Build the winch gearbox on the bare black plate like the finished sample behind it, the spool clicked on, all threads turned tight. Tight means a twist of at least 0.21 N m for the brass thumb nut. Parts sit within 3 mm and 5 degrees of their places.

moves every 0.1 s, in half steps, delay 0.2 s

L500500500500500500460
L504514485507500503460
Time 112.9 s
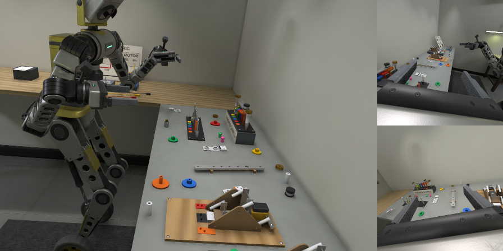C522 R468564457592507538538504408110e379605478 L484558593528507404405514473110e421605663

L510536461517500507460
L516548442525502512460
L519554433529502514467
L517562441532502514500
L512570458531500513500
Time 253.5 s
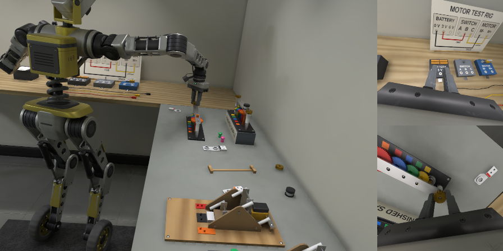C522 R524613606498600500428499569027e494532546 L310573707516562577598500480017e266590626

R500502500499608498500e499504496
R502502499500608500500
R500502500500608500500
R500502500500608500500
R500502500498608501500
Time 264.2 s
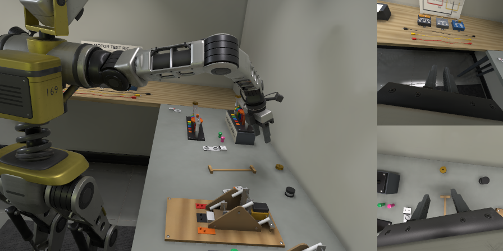C522 R585601485539590518541500409052e527522421 L343573583514562577598500482017e302590501

R524520503512478479500
R523520501512478479500
R524522500512478479500
R530528501513478481500
R537536501515478482500
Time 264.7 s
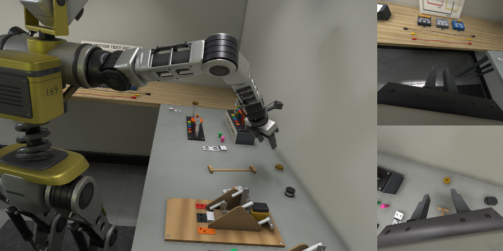C522 R592607486550579536559500419052e527522420 L343573583514562577598500482017e302590501

R546550499514480485500
R551558496511484488500
R544550496509490491500e516558523
R530534498505496494500e510542518
R517514500503498498500e505518514
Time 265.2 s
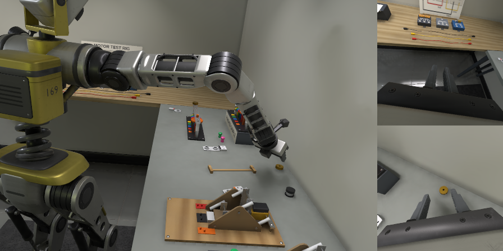C522 R603620485552566554572500431052e531533424 L343573583514562577598500482017e302590501

hold
hold
hold
hold
R500500500
hold
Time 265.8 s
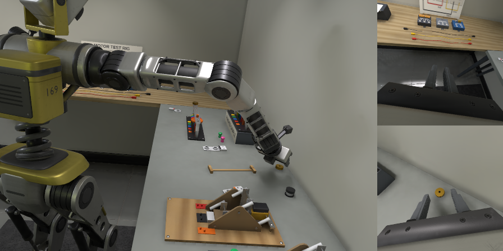C522 R606623485552564556574500432052e532539427 L343573583514562577598500482017e302589501

hold
R510516515499500498488
R518530529
R517534527
R513526518
R508520511
R506520508
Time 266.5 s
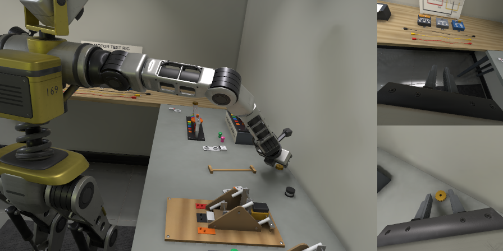C522 R609628489552564556574499432040e533545432 L343573583514562577598500482017e302589501

R505512504
R503504500
hold
R500500500500500500460
hold
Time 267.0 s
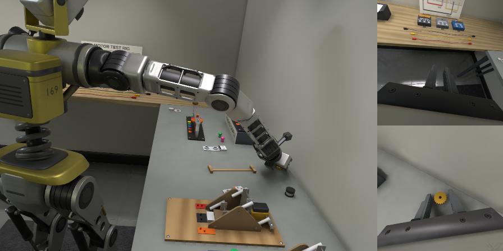C522 R610632491552564556574499432040e534549435 L343573583514562577598500482017e302589501

hold
hold
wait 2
R498476501
R492452506
R466452521500490500500
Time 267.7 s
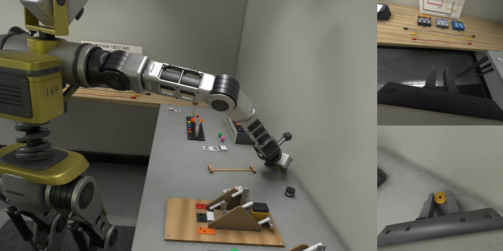C522 R610632491552564556574499432027e534549435 L343573583514562577598500482017e302589501

R440464540500480500500
R425472550500474500500
R417472556501472502500
R414474558501470502500
R413476557500470500500
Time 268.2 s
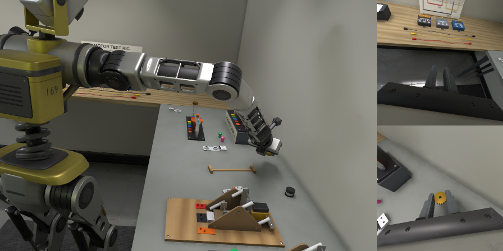C522 R597621500543564563583499444027e533540428 L343573583514562577598500482017e302589501

R414476555500476500500
R416474554500482500500
R416474554501484502500
R419474555501484502500
R419474555500488500500
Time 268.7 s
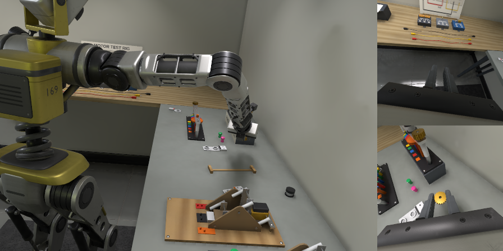C522 R573614516528564571593499464027e532533427 L343573583514562577598500482017e302589501

R417474556500490500500
R417474556500492500500
R418476553500494500500e505526504
R418474553501494502500e506538505
R419472555501494502500e508544514
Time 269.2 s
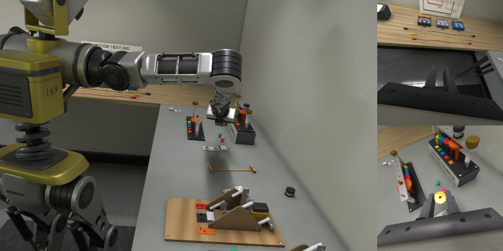C522 R550607531521565573596499473027e532532430 L343573583514562577598500482017e302589501

R422474553500494500500e507550524
R430478547
R453496533
R475512517502498499500
R490510507
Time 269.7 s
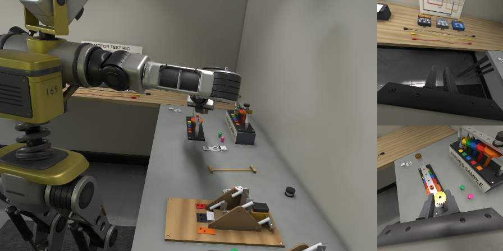C522 R529600545517564574597500478027e534545435 L343573583514562577598500482017e302589501

hold
R500502500
hold
hold
hold
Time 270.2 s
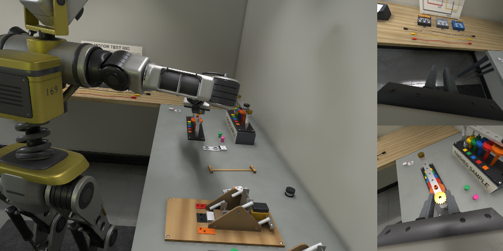C522 R527602546517564575598499478027e534549437 L343573583514562577598500482017e302589501

hold
R500506497
R499514496
R499518496
R498518497
R499516498
R500516500
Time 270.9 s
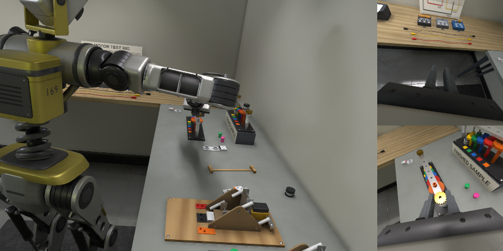C522 R527605545517564575598499478027e534550437 L343573583514562577598500482017e302589501

R500512500
R500508500498500501500
hold
hold
R502506499
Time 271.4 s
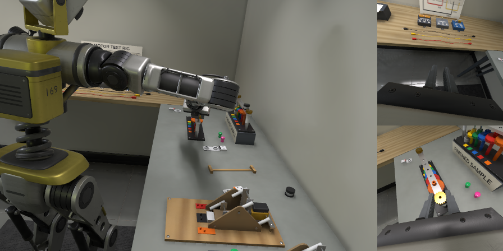C522 R527607546517564575598499479027e534551437 L343573583514562577598500482017e302589501

R502504499
hold
hold
R503504500
R501504502
hold
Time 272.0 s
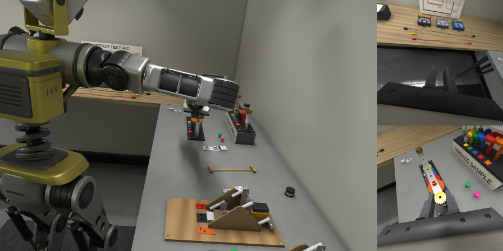C522 R527607546517564575598500479027e534551437 L343573583514562577598500482017e302589501

R498504501
hold
R497504500
hold
R498502497
R498502494
